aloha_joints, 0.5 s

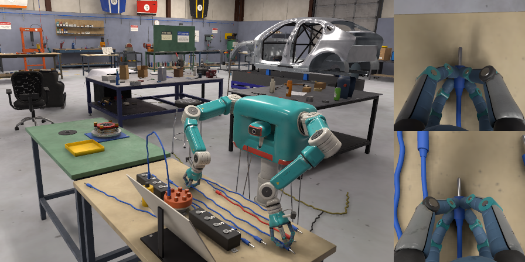R joints 85 22 -106 81 84 -87 -56, 444 -175 21, -1 -52 -85, -69 62 -37, 13, tips 0 -9 122, 9 0 121, 0 18 122, -18 0 122. L joints 80 63 -115 90 70 -69 -82, 455 491 23, 1 53 -85, 72 59 37, 13, tips 0 9 122, 9 0 121, 0 -18 122, -18 0 122. Torso joints 487. Base. Camera 1433 1184 803, -58 -76 -28, -80 60 2
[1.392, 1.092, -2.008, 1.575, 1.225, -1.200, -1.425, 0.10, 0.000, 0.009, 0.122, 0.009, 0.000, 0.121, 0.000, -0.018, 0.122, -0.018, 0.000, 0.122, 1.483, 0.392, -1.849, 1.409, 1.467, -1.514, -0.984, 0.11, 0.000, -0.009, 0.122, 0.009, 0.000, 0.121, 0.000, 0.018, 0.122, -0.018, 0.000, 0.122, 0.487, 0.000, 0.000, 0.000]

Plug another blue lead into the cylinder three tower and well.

[1.503, 1.213, -1.946, 1.676, 1.406, -1.317, -1.414, 0.00, 0.000, 0.001, 0.117, -0.003, 0.000, 0.115, -0.001, -0.004, 0.116, -0.004, -0.001, 0.116, 1.560, 0.506, -1.727, 1.522, 1.597, -1.584, -0.887, 0.00, 0.000, -0.001, 0.118, -0.003, 0.000, 0.114, 0.000, 0.004, 0.116, -0.004, 0.001, 0.116, 0.487, 0.000, 0.000, 0.000]
